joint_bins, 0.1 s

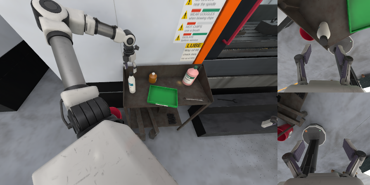R joints 146 0 97 0 -49 0, 564 -247 348, 0 0 -100, 0 -100 0, 96. L joints 162 60 110 -68 -64 34, 436 509 273, 0 0 -100, 24 -97 0, 66. Torso joints 829. Camera 105 57 747, 40 44 -81, 74 -67 0

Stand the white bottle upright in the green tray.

128 128 128 128 128 128 255 126 127 126 131 129 128 175 128
